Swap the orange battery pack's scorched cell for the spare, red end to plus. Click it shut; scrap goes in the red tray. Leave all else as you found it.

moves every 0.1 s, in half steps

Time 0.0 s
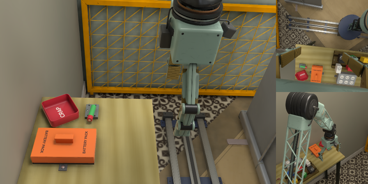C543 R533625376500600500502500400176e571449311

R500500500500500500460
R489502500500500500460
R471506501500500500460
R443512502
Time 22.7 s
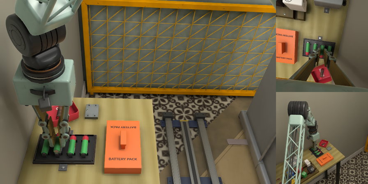C543 R457664378500600500400500496014e515490327

R500520500
R501520498
R501522498
R501528498
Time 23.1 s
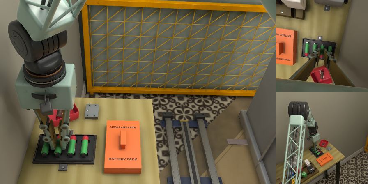C543 R457668378500600500400500496014e514492328

R499526497
hold
hold
R500516500
R500506500
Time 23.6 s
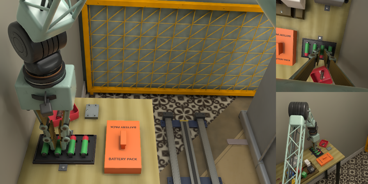C543 R457668378500600500400500496014e514492328

R500502500
R500498500
R500496500
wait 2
R500496500500502500510
R500496500500502500507
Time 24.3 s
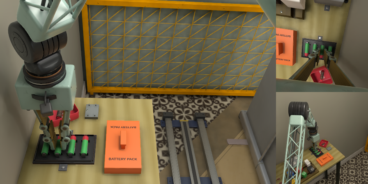C543 R457668378500600500400500496015e514492328

hold
hold
R500496500
R500486500
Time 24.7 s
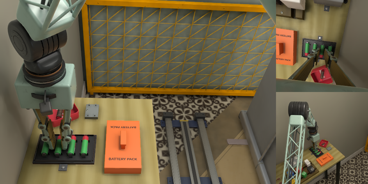C543 R457666378500600500400500497022e514491328

R500476500
R500468500
R513464501
R534458501
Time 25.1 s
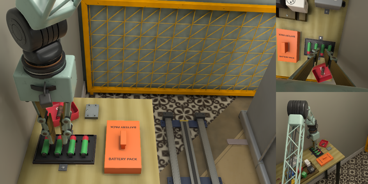C543 R459660378500600500400500497022e517487326

R562462502
R581472504
R594482505
R597488507499500497500
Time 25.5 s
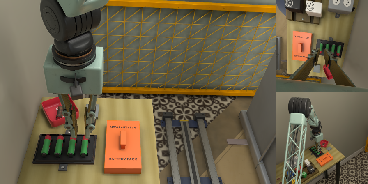C543 R474654379499600500400499497022e528478326

R597494507
R597500507
R592504504
R576506504
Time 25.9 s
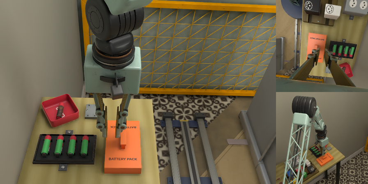C543 R496654380498600500400498497022e539472328

R553510503
R534512501
R515510500
hold
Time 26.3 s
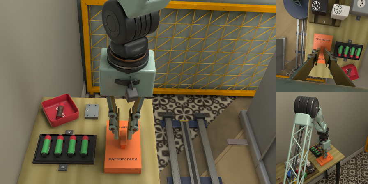C543 R502656380499600500400499497022e542472330

hold
R500500500
hold
R500512500500500500506
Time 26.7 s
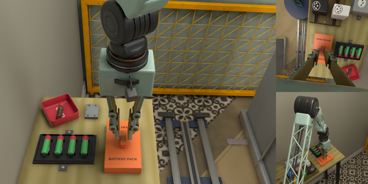C543 R502656380500600500400500497022e542472330

R500532500
R500542500
R499532502
R500514500
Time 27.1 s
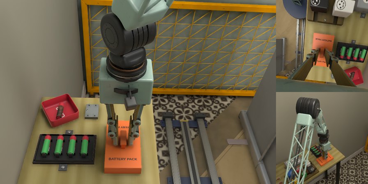C543 R502663380500600500400500497028e539476334

R500504500
hold
hold
R500500500500500500472
hold
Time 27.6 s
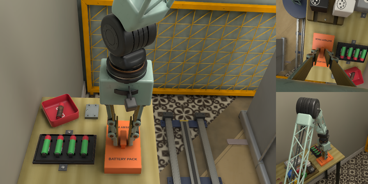C543 R502663380500600500400500497027e539476334

hold
hold
hold
hold
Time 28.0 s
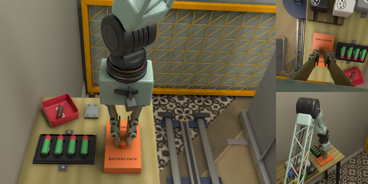C543 R502663380500600500400500497015e539476334

R500494500
R500484500
R500472500
R500460500
